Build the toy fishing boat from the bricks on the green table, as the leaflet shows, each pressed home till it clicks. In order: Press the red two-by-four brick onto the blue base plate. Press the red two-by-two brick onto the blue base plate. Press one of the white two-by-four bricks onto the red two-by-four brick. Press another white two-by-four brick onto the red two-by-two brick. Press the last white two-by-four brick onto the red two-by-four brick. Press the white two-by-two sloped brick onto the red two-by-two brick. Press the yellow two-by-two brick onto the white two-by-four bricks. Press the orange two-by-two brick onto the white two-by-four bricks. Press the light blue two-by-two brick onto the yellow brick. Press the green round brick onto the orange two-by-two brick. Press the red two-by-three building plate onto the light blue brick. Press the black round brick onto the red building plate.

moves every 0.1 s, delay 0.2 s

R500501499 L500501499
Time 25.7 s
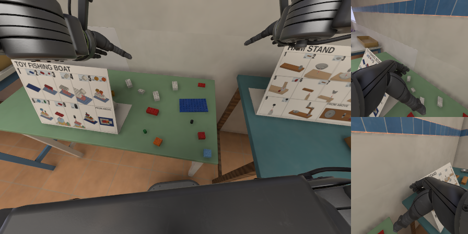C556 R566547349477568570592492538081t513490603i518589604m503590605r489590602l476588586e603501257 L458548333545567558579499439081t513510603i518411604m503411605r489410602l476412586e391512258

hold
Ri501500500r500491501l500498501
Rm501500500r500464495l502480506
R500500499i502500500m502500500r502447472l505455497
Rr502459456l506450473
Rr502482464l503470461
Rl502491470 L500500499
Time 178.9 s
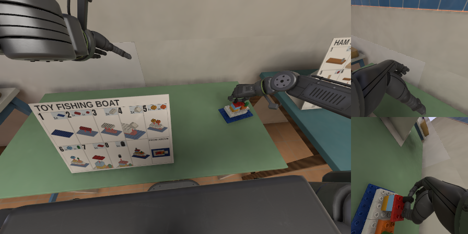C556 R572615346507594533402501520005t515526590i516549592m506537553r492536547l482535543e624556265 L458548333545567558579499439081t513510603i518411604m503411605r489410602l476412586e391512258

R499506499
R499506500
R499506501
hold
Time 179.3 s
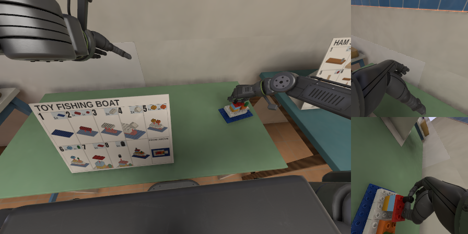C556 R572616346507594533402500520005t515526590i516549591m506537553r492536547l482535543e624556265 L458548333545567559579500439081t513510603i518411604m503411605r489410602l476412586e391512258

R499505502
R499503501
R499501500
R499500499t502508498
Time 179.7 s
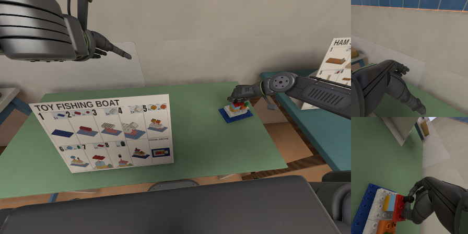C556 R572616346507594533402501520005t515526590i516549591m506537553r492536547l482535543e624556266 L458548333545567559579500439081t513510603i518411604m503411605r489410602l476412586e391512258

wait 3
Rt501504499i500496498
R499500500t500500499i500499500
Rt500499500i500501500
R499499500t500498500i500502500
Rt500498500i500502500
R500496499t500497500i500503500
R500483498t499492500i499510500m500499504r500500502l500500501
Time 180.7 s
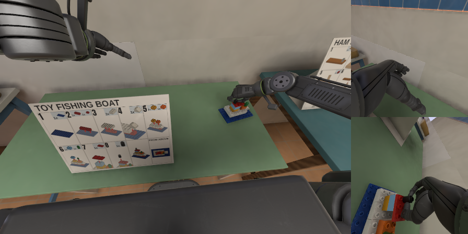C556 R572616346507594533402501520008t515524590i516551592m506537553r492536547l482535543e624556265 L458548333545567558579499439081t513510603i518411604m503411605r489410602l476412586e391512258

R502468496t498488501i498514500m500500505r500499503l500498504
R506454487t498485504i497517502m500500505r500497504l500499503
R512448477t499486508i498515506m500500505r500499505
R520449465t499492505m500500504l500500501
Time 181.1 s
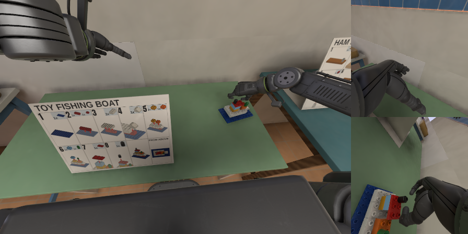C556 R573610345507594533402501521024t514514591i515563592m506537557r492535550l482533546e625556264 L458548333545567558579499439081t513510603i518411604m503411605r489410602l476412586e391512258

R525454457m500500503r500501503l500500501
R524464457t500499500r500500502l500500501
R520474464i499500501l500500501
R513484476l500500501
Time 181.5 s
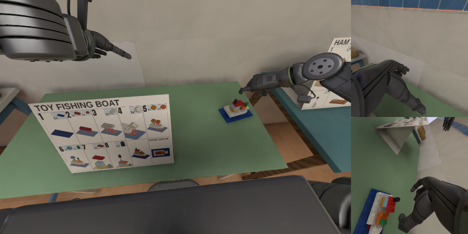C556 R579594335508594533402501521040t512503597i513575598m506537562r492534554l481534547e627556253 L458548333545567558579499439081t513510603i518411604m503411605r489410602l476412586e391512258

Rl500500501
Rl501499502
hold
hold
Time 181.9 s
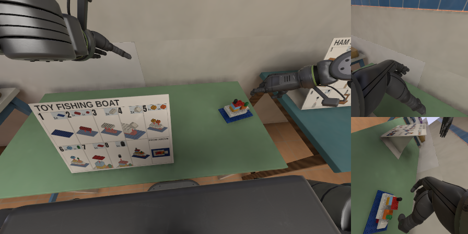C556 R583588328508594533402501521041t513503597i512575599m506537562r492534555l481533548e628558243 L458548333545567558579499439081t513510603i518411604m503411605r489410602l476412586e391512258

hold
hold
hold
hold
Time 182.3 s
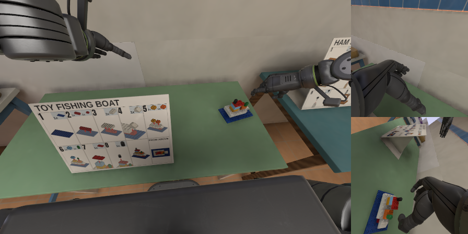C556 R584588328508594533402501521041t513503597i512575599m506537562r492534555l482532550e628558243 L458548333545567558579499439081t513510603i518411604m503411605r489410602l476412586e391512258

hold
hold
hold
hold
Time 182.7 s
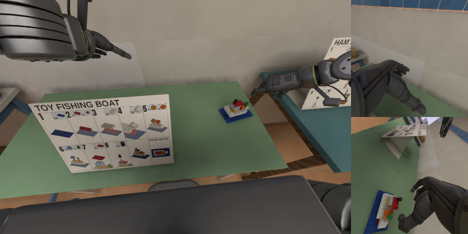C556 R584588328508594533402501521041t513503597i512575599m506537562r492534555l482532550e628558243 L458548333545567558579499439081t513510603i518411604m503411605r489410602l476412586e391512258

done
